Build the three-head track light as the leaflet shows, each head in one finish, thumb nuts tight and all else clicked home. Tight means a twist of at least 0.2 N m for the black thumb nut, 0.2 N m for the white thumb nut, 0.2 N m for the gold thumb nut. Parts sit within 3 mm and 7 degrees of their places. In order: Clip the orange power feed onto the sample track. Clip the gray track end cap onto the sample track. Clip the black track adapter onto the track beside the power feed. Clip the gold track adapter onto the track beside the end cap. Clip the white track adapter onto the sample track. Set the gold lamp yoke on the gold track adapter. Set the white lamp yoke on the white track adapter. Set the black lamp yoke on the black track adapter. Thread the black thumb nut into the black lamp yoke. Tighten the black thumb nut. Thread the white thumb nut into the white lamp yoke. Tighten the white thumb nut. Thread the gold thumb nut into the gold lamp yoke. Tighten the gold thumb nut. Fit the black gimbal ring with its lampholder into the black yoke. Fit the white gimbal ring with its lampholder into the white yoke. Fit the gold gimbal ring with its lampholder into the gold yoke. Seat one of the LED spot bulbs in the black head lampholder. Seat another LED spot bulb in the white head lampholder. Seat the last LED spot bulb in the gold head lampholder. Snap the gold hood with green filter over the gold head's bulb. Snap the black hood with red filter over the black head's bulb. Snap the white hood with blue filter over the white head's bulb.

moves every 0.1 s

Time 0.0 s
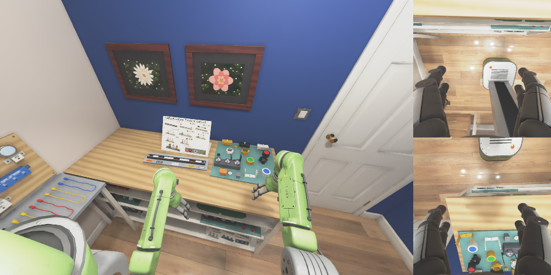C538 R582659335500600500402500522126t518426647i518574647m482574647r482426647e564612262 L465674328500600500598500478126t518574647i518426647m482426647r482574647e460629253

R500499499 L500499499
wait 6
B501500501
B503501506
B507503515
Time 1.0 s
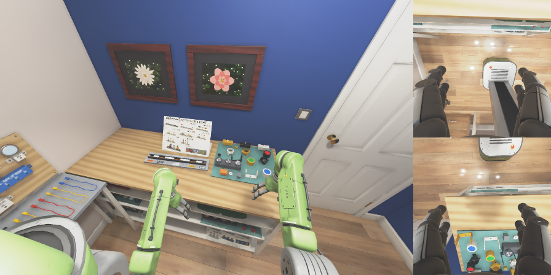C538 R581659335500600500402500522126t518426647i518574647m482574647r482426647e564612262 L465674328500600500598500478126t518574647i518426647m482426647r482574647e460629254

B512506525
B517509535
B522511543
B526513552
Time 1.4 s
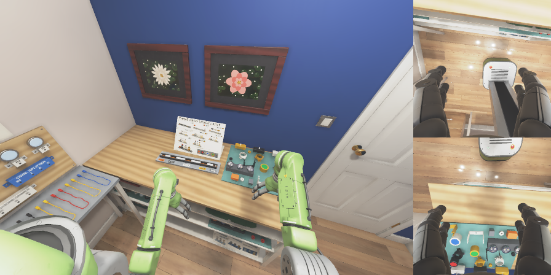C538 R581659335500600500402500522126t518426647i518574647m482574647r482426647e565612260 L465674329500600500598500478126t518574647i518426647m482426647r482574647e461629253

R498500501 B529514559
B532516566
B534518571
B536520576
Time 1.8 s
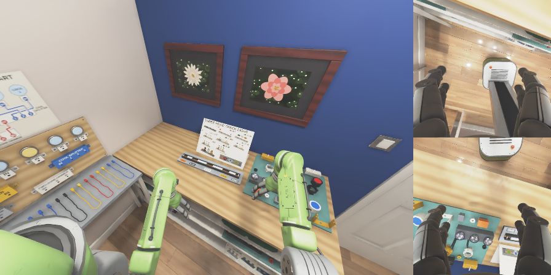C538 R581659335500600500402500522126t518426647i518574647m482574647r482426647e565612258 L465674328500600500598500478126t518574647i518426647m482426647r482574647e461629252

B538521580
B540521583
B540521584
B540522584
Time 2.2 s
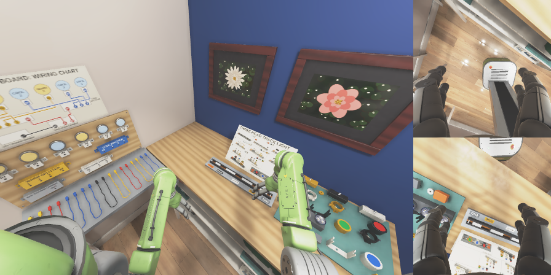C538 R581659335500600500402500522126t518426647i518574647m482574647r482426647e565612257 L465675328500600500598500478126t518574647i518426647m482426647r482574647e461629251

B540522582
B539521580
L498500498 B537519577
B535518573
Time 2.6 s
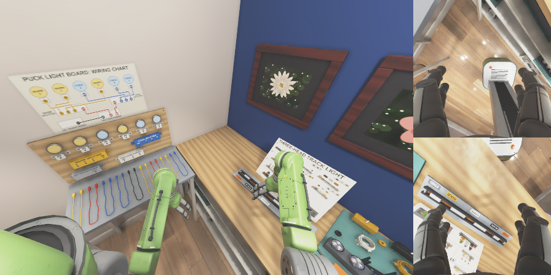C538 R581659335500600500402500522126t518426647i518574647m482574647r482426647e565612257 L465675328500600500598500478126t518574647i518426647m482426647r482574647e461629251

B532517568
B529515560
B526513553
B522511545
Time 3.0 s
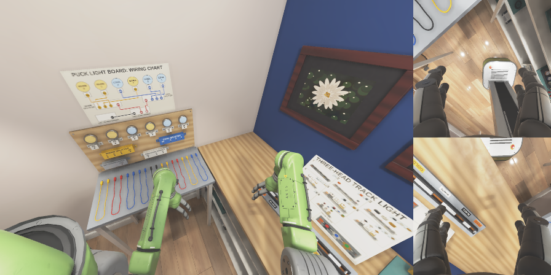C538 R582659334500600500402500522126t518426647i518574647m482574647r482426647e565612258 L465675328500600500598500478126t518574647i518426647m482426647r482574647e461629251

B518509537
B513506527
B509504517
B504502508
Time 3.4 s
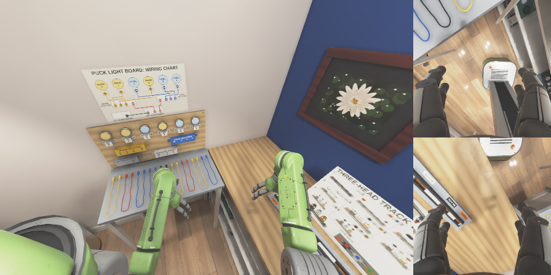C538 R582659334500600500402500522126t518426647i518574647m482574647r482426647e565612260 L466675328500600500598500478126t518574647i518426647m482426647r482574647e461629252

hold
hold
hold
hold
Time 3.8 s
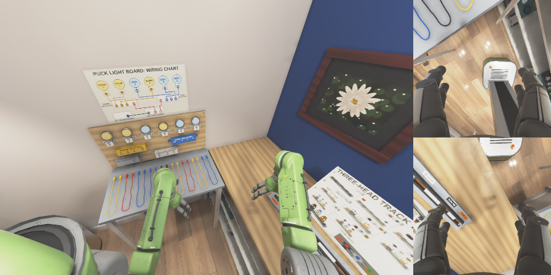C538 R581659335500600500402500522126t518426647i518574647m482574647r482426647e564612262 L465675328500600500598500478126t518574647i518426647m482426647r482574647e460629253

hold
hold
hold
hold
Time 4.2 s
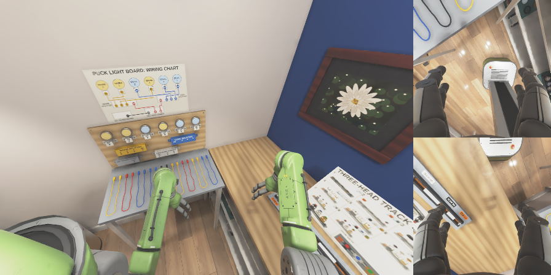C538 R582659335500600500402500522126t518426647i518574647m482574647r482426647e564612261 L465675328500600500598500478126t518574647i518426647m482426647r482574647e460629253

hold
R500501498 L500501499
R500507499e500508501 L500507499e500508501
R500516500e500516501 L500516499e500516501
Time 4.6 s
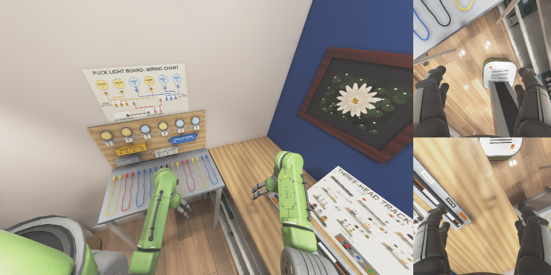C538 R581659335500600500402500522126t518426647i518574647m482574647r482426647e564611262 L465675328500600500598500478126t518574647i518426647m482426647r482574647e460628253

R500523500e500522501 L500523499e500522500
R500526499e500525500 L500526500e500524500
R500525499e500525500 L500525499e500524500
R500523499e500523500 L500523499e500524500
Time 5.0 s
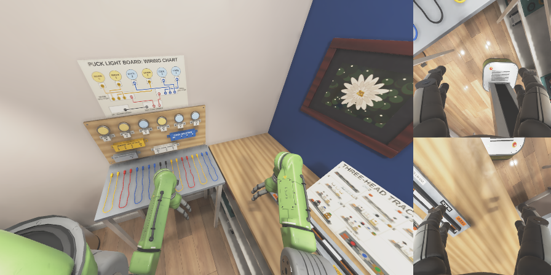C538 R582660335500600500402500522126t518426647i518574647m482574647r482426647e564611261 L465676328500600500598500478126t518574647i518426647m482426647r482574647e460628253

R500519499e500521501 L499519499e500522501
R499512498e500517501 L499513499e500517502
hold
R500500499
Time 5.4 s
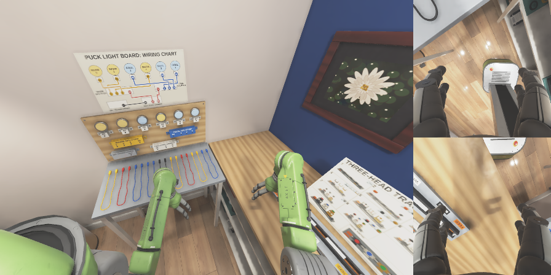C538 R581659335500600500402500522126t518426647i518574647m482574647r482426647e564612261 L465675328500600500598500478126t518574647i518426647m482426647r482574647e460629253

hold
hold
hold
R507500493t500504500i500496500m500496500r500504500
R515501487500499500500t500510500i500490500m500490500r500510500
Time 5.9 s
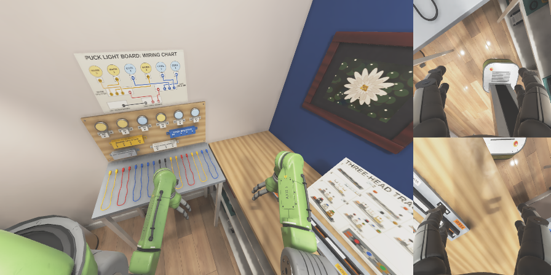C538 R583659334500600500402500522126t518427647i518573647m482573647r482428647e564612261 L465675328500600500598500478126t518574647i518426647m482426647r482574647e460629253

R524502479500497500500t500511500i500489500m500489500r500511500e505506488
R530502474500497500500t500510500i500489500m500489500r500511500e506509485
R535502468500496500500t500507500i500489500m500489500r500511500e507511483 Le500501501
R538503464500495500500t500505500i500489500m500489500r500511500 L500499499
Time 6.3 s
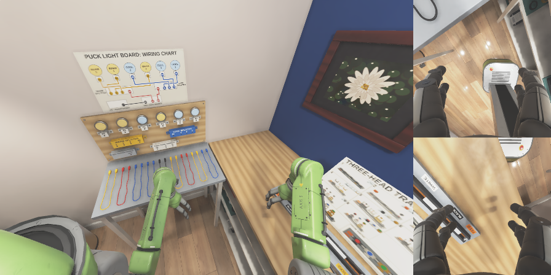C538 R594659324500600500402500518101t518441647i518558647m482558647r482442647e567614254 L465674328500600500597500478126t518574647i518426647m482426647r482574647e460628253

R539504462499495500500t500505500i500489500m500489500r500511500
R538503461499495499500t500506500i500489500m500489500r500511500
R537503460499495499500t500508500i500489500m500489500r500511500
R536503458500494499500t500508500i500489500m500489500r500511500
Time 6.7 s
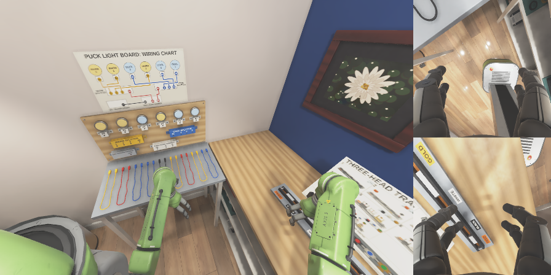C538 R610660308500600500401500510079t518449647i518544647m482544647r482456647e568615246 L465674328500600500598500478126t518574647i518426647m482426647r482574647e460628253

R535503457500494500500t500509500i500489500m500489500r500511500
R534503456499494500500t500509500i500489500m500489500r500511500
R532503455499493499500t500509500i500495500m500495500r500505500
R531504454499493499500t500510500i500495500m500495500r500505500
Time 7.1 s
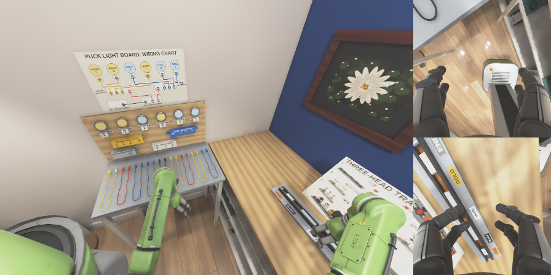C538 R624662291499600501400499501056t518460647i518532647m482532647r482468647e569614240 L465674328500600500598500478126t518574647i518426647m482426647r482574647e460628253

R530503453499493499500t500501499i500497499m500497499r500503499
R529503453499493499500t500509498i500483496m500483496r500517496
R527503452499494499500t500503500i500499500m500499500r500501500
R525503451499494500500t500504501
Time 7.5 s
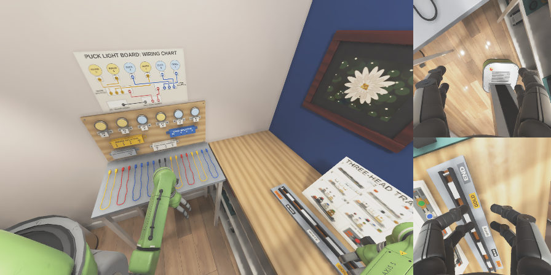C538 R637663272500600500400500491038t518469646i518522645m482522645r482478645e570615236 L465674328500600500598500478126t518574647i518426647m482426647r482574647e460628253

R524503450499493500500t500502500
R523503449500493499500t500502500
R521503449500494499500
R520503448499494499500
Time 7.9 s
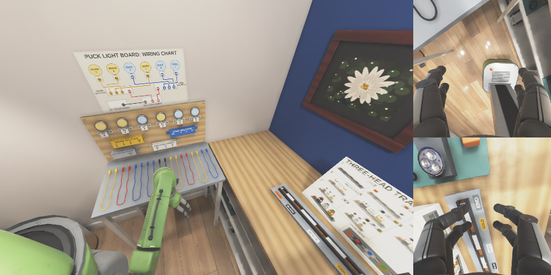C538 R646665251499600501402500482043t518470647i518529647m482529647r482471647e573614233 L465674328500600500598500478126t518574647i518426647m482426647r482574647e460628253

R519503448499494499500
R517503447499495500500
R515503449499495500500
R513504451499495499500
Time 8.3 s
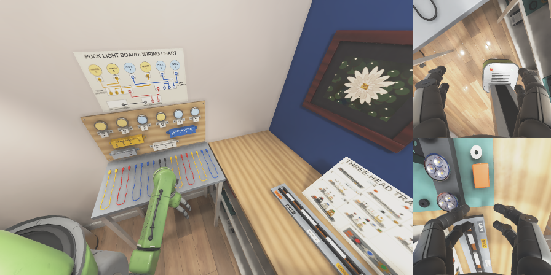C538 R654666230499600501403499475043t518470647i518529647m482529647r482471647e578613229 L465674328500600500598500478126t518574647i518426647m482426647r482574647e460628254

R510507458499496499500
R507510467499497499500
R504513479
R502514488499499500500
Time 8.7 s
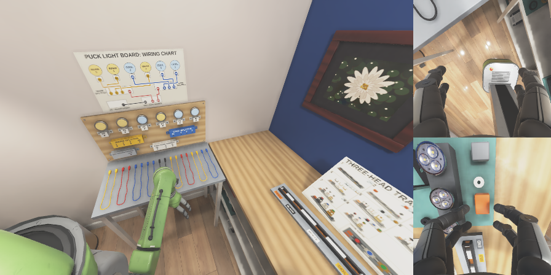C538 R657671216500600500405500470043t518470647i518529647m482529647r482471647e581615226 L465674329500600500598500478126t518574647i518426647m482426647r482574647e460628254

R500509495
hold
R499500500500500499500
hold
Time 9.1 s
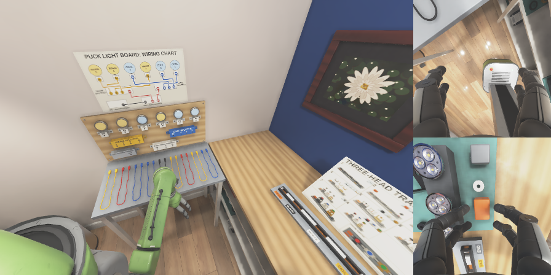C538 R657673215500600500405500470043t518470647i518529647m482529647r482471647e581616225 L465674328500600500598500478126t518574647i518426647m482426647r482574647e460628254

hold
R499499499
hold
R499499499
hold
R498498499
hold
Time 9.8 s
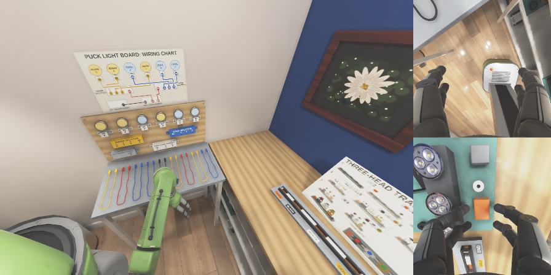C538 R657673215500600500405500470043t518470647i518529647m482529647r482471647e581616225 L465674328500600500598500478126t518574647i518426647m482426647r482574647e460628254

R499499499
hold
R500503499
R500508500500499500500
R500512500e500510500 Le500499500
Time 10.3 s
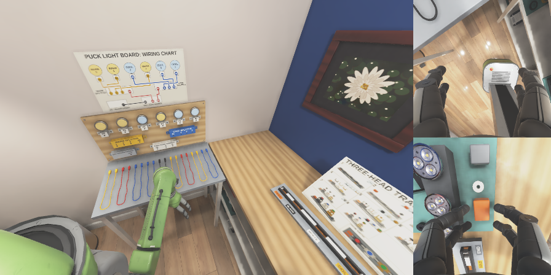C538 R657674215500600500405500469043t518470647i518529647m482529647r482471647e581616225 L465674328500600500598500478126t518574647i518426647m482426647r482574647e460628254

R500514499e500513500 Le500498500
R499514499
R499514499
R499512500
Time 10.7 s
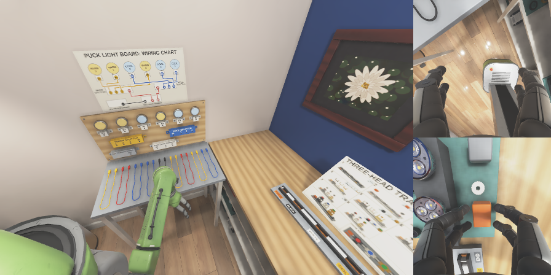C538 R657680214500600500405500469043t518470647i518529647m482529647r482471647e581619225 L465672329500600500598500478126t518574647i518426647m482426647r482574647e460627254

R499509500
R499504500
hold
R499500499
hold
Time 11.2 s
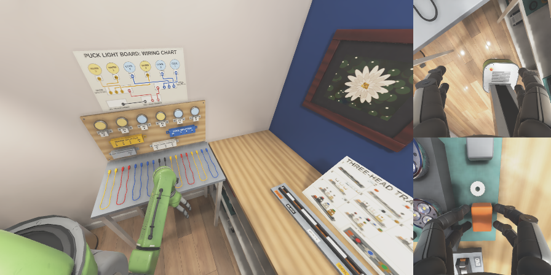C538 R657682214500600500405500469043t518470647i518529647m482529647r482471647e581621225 L465672329500600500598500478126t518574647i518426647m482426647r482574647e460627254

hold
Rt500505500i500495500m500495500r500505500
hold
Rt500505500i500494500m500494500r500506500
Rt500505500i500494500m500494500r500506500
Rt500506498i500491497m500491497r500509497
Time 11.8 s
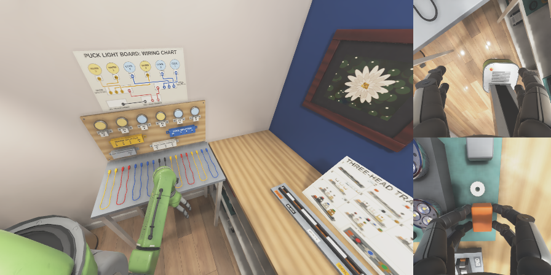C538 R657682214500600500405500469033t518476647i518524647m482524647r482476647e581621225 L465673329500600500598500478126t518574647i518426647m482426647r482574647e460627254

Rt500519493i500473489m500473489r500527489
Rt500530485i500458476m500458476r500542476
Rt500533483i500454472m500454472r500546472
hold
Rm500455473r500545473
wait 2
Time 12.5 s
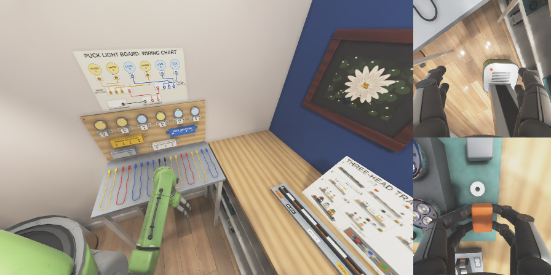C538 R657682214500600500405500469029t518478646i518523646m482523646r482478646e581621225 L465673329500600500598500478126t518574647i518426647m482426647r482574647e460627254

R499489500
R499479500
R498471502
R497468507
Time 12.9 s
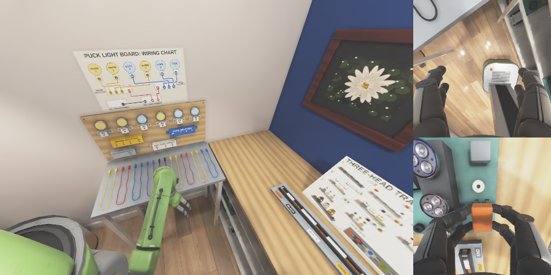C538 R657674215500600500405500469029t518478646i518523646m482523646r482478646e581618226 L465673329500600500598500478126t518574647i518426647m482426647r482574647e460627254

R494473518
R491483531
R488492543
R486497550
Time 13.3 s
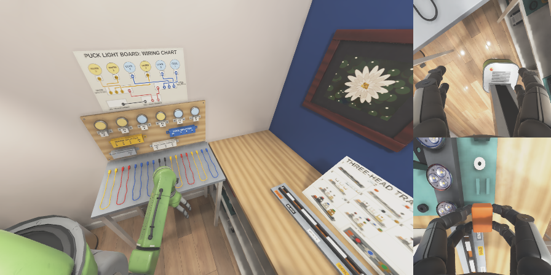C538 R653667229500600499405500469029t518478646i518523646m482523646r482478646e578616229 L465673329500600500598500478126t518574647i518426647m482426647r482574647e460627254

R485499554501499500500
R485500554
R485501553
R485500554
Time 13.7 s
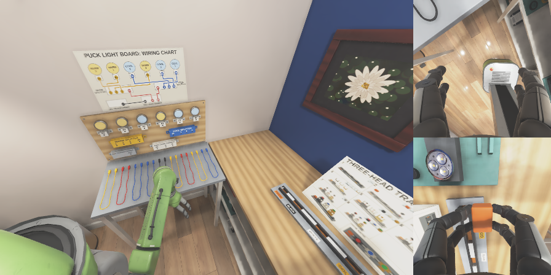C538 R648668252500600499405500468029t518478646i518523646m482523646r482478646e574617233 L465673328500600500598500478126t518574647i518426647m482426647r482574647e460627253

R485500554501499500500
R485500554
R485500554
R485500554
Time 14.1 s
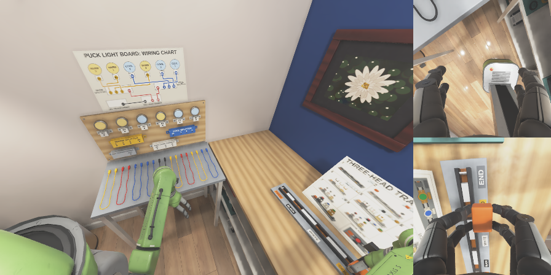C538 R642668274501600499406500467029t518478646i518523646m482523646r482478646e574619238 L465673328500600500598500478126t518574647i518426647m482426647r482574647e460627253

R485500554501499500500
R485500554
R484500554
R484500554501499500500
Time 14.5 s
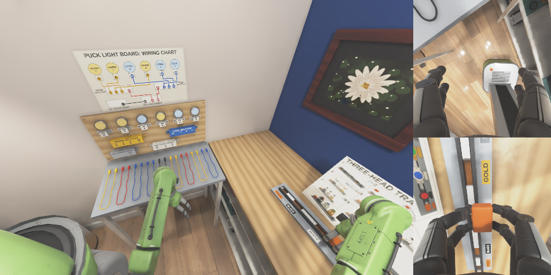C538 R636669297501600499406500466029t518478646i518523646m482523646r482478646e578620247 L465673328500600500598500478126t518574647i518426647m482426647r482574647e460627253

R485500553
R485499554
R485499554
R485499554501499500500
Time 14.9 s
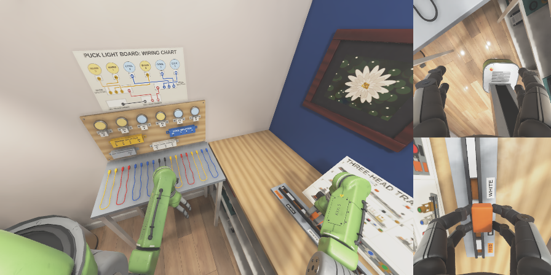C538 R630669319500600499406500466029t518478646i518523646m482523646r482478646e582618259 L465673328500600500598500478126t518574647i518426647m482426647r482574647e460627253

R485499553
R484499553
R485500552
R486499550
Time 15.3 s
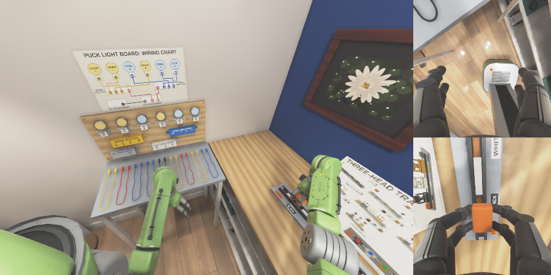C538 R624670341500600498406499465029t518478646i518523646m482523646r482478646e584614274 L465673328500600500598500478126t518574647i518426647m482426647r482574647e460627253

R487500544
R489501537
R491502528
R494502519
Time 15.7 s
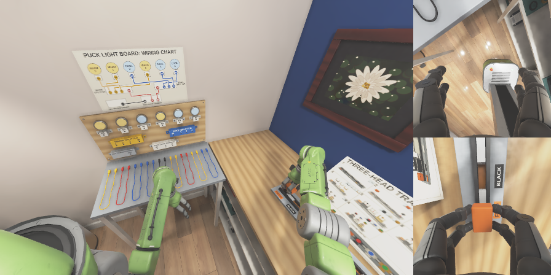C538 R621671355500600499406500465029t518478646i518523646m482523646r482478646e586609286 L465673328500600500597500478126t518574647i518426647m482426647r482574647e460627252

R496502510501499500500
hold
hold
hold
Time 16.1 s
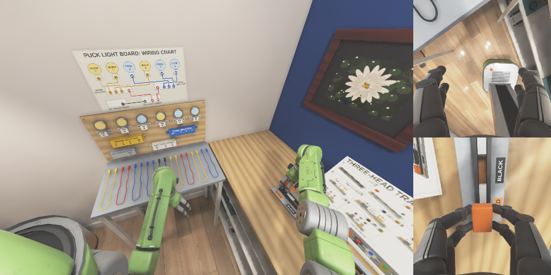C538 R620671357500600499407500464029t518478646i518523646m482523646r482478646e586608289 L465672328500600500597500478126t518574647i518426647m482426647r482574647e460627253

hold
R500496499 L499497498
R500493499e500498500 L499494499e500496501
R499500499 L499500499500500500500e500499501
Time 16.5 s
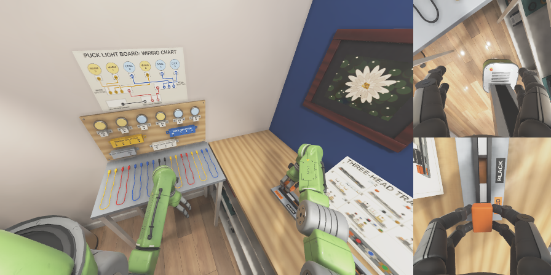C538 R620670358500600499407500464029t518478646i518523646m482523646r482478646e586608288 L466671328500600501597500478126t518574647i518426647m482426647r482574647e460626253

Le500502501
hold
hold
hold
R498501499
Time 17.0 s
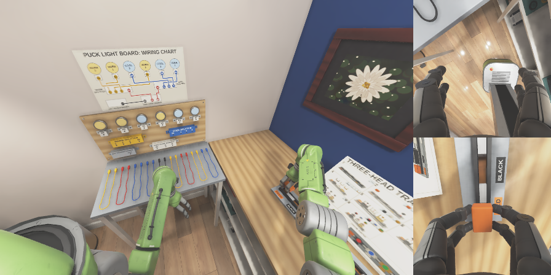C538 R620671358500600499407500464029t518478646i518523646m482523646r482478646e586608289 L465672328500600500597500478126t518574647i518426647m482426647r482574647e460626253

R496504500
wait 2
R499499499
hold
R500500499
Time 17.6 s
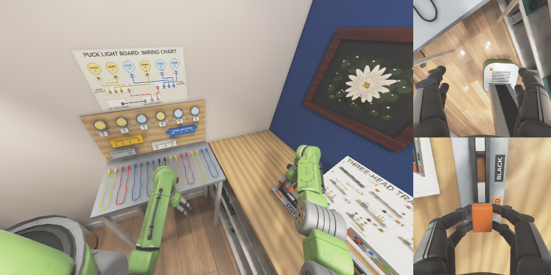C538 R619672358500600499407500464029t518478646i518523646m482523646r482478646e585609289 L465672328500600500597500478126t518574647i518426647m482426647r482574647e460626253

R500501499
R500504498
R499508498
R499510498
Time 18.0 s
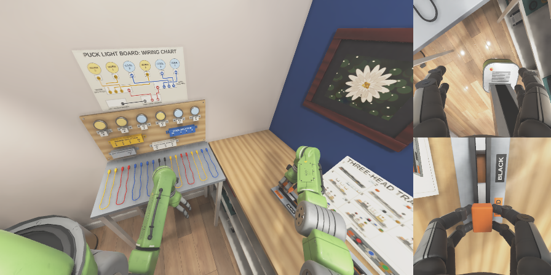C538 R619675358500600499407500464029t518478646i518523646m482523646r482478646e585609289 L465672328500600500597500478126t518574647i518426647m482426647r482574647e460626253

R499510499
R499510499
R500510499
R500511499
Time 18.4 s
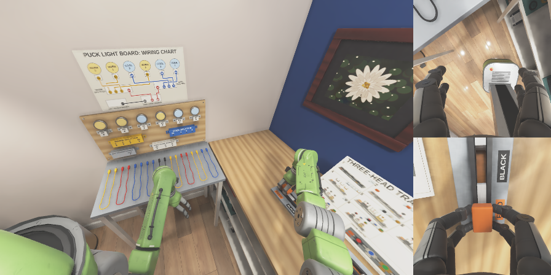C538 R619678358500600500407500464029t518478645i518523646m482523646r482478646e586610289 L466672328500600500597500478126t518574647i518426647m482426647r482574647e460626253

R499515498
R499519498
hold
hold
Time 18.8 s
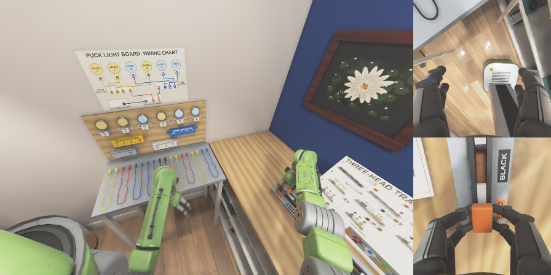C537 R620679360501600501407501464029t519478645i518523645m482523645r482478645e587610292 L466672329500600500597500478126t518574647i518426647m482426647r482574647e461626255

R500511498
R500504498
R500500499
R499497499
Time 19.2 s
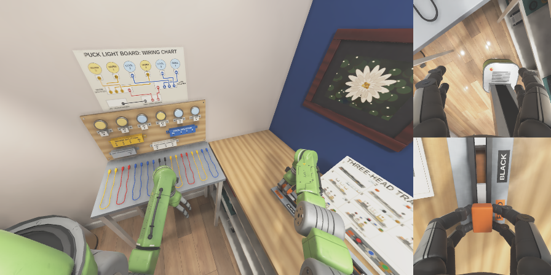C538 R619678358500600499407500464029t519478645i518523646m482523646r482478645e586610289 L466672328500600500597500478126t518574647i518426647m482426647r482574647e460626253

R499496499
hold
hold
hold
R499498499t500525489i500464482m500464482r500536482
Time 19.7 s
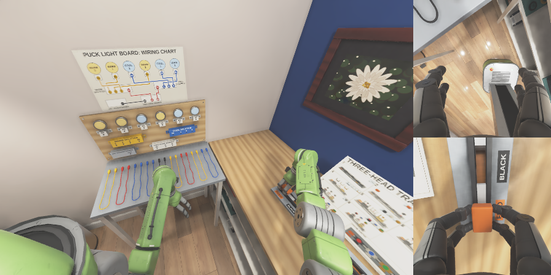C538 R619678358500600499407500464029t518478645i518523646m482523646r482478646e585611288 L465671328500600500597500478126t518574647i518426647m482426647r482574647e460626253

R499500499t500509497i500486496m500487496r500513496
Rt500499500i500500501m500500501r500500501
R499501499t500499500i500501500m500501500r500499500
Rt500499500i500501500m500501500r500499500
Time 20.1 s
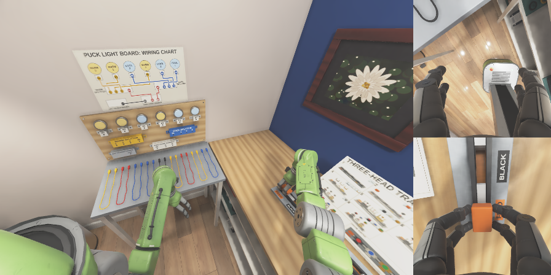C538 R619678358500600499407500464034t518475646i518525646m482525646r482475646e586611289 L466671328500600500597500478126t518574647i518426647m482426647r482574647e460626253

R500499499t500499499i500501499m500501499r500499499
R500490499t500497500i500503500m500503500r500498500
R500480499r500498500
R499475499t500499500
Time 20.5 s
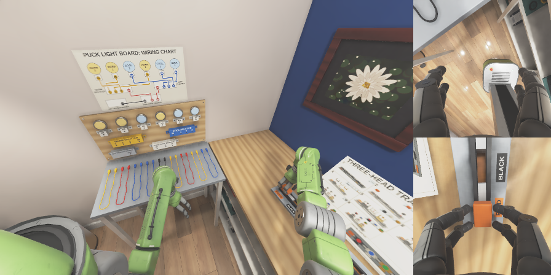C538 R619673358500600500407500464039t518473646i518527646m482527646r482473646e585610288 L465672328500600500597500478126t518574647i518426647m482426647r482574647e460626252

R499478498i500502500m500502500r500498500
R499486498t500499500r500498500
Rt500498501m500502500r500498500
Rt500498501i500501500
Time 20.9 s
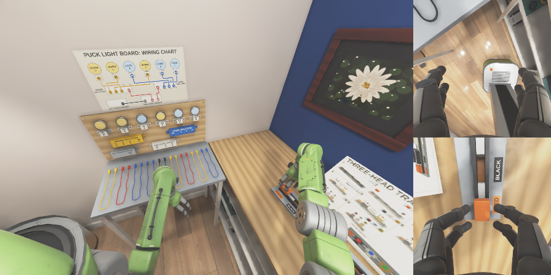C538 R619669358500600499407500464042t518471646i518529646m482529646r482471646e585608289 L466672328500600500597500478126t518574647i518426647m482426647r482574647e460626253

hold
R500498498t500502500i500498500m500498500r500502500
R502495490500499500500t500504500i500496500m500496500r500504500
R504491480500498500500t500504500i500496500e499502487 Le500501501
